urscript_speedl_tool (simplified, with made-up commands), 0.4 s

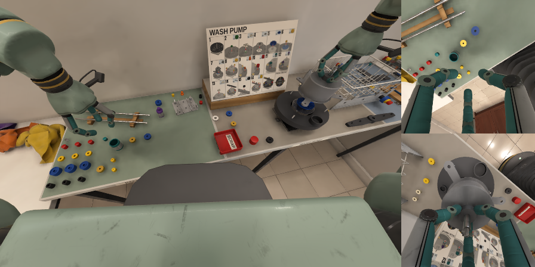R 483 310 451, -1 100 0, -96 -1 -29, 27, tips 0 -23 146, 17 10 146, -19 11 146. L -322 347 253, -1 100 -1, 100 1 9, 45, tips 0 31 147, 26 -15 147, -26 -15 147. Base. Camera 557, 0 85 53, 100 0 0

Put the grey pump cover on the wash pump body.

right: speedl(in_tool([0.002, -0.009, 0.126, 0.00, 0.00, 0.03]), a=5)
right: rq_move(233)
right: set_thumb([0.000, 0.000, 0.000])
right: set_index([0.000, 0.000, 0.000])
right: set_middle([0.000, 0.000, 0.000])
left: speedl(in_tool([0.001, 0.001, 0.000, 0.00, 0.00, 0.00]), a=5)
left: rq_move(174)
left: set_thumb([0.000, 0.000, 0.000])
left: set_index([0.000, 0.000, 0.000])
left: set_middle([0.000, 0.000, 0.000])
set_base([0.000, 0.000, 0.000])
